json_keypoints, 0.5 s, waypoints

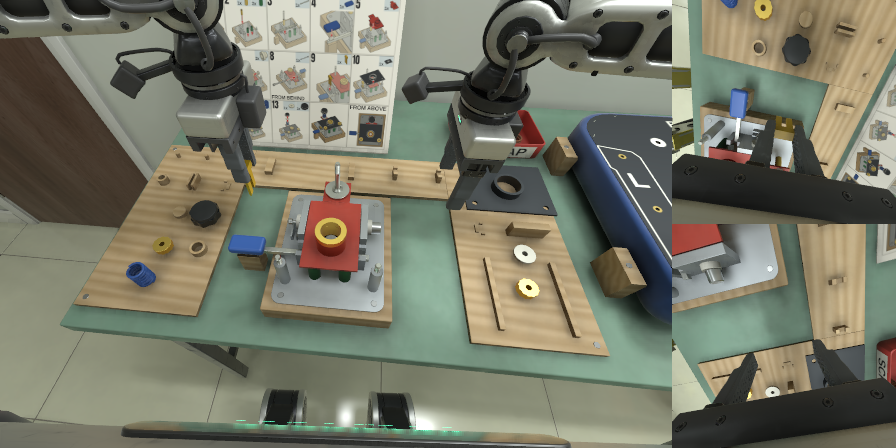R 424 -163 104, 0 0 -100, 100 -6 0, 72. L 414 140 136, 0 0 -100, 100 -7 0, 23. Base. Head 2 55. Camera 112 2 431, 57 2 -82, 3 -100 0
{"right": {"points": [424.5, -163.6, 223.8, 378.5, -160.5, 103.8, 470.2, -166.0, 103.7]}, "left": {"points": [414.1, 140.5, 255.8, 435.9, 138.7, 135.9, 393.0, 141.7, 135.8]}, "base": [0.0, 0.0, 0.000], "head": [0.028, 0.960]}

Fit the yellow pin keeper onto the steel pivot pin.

{"right": {"points": [489.2, -286.1, 178.8, 443.5, -283.3, 58.7, 535.2, -288.7, 58.8]}, "left": {"points": [376.3, 75.1, 251.5, 386.3, 73.6, 131.5, 366.1, 75.0, 131.5]}, "head": [0.030, 0.958]}
